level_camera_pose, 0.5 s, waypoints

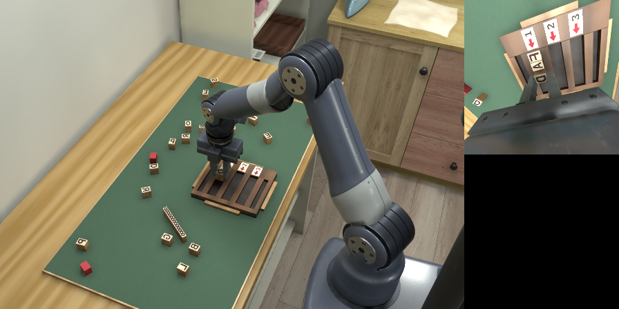R -25 1018 977, 0 100 0, 92 0 -38, 23. Base. Camera 1079, 0 70 72, 100 -1 0
R494754494500600500592500462023 B500500500

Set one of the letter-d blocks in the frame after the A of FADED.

R494758495500600501592501462010 B500499500
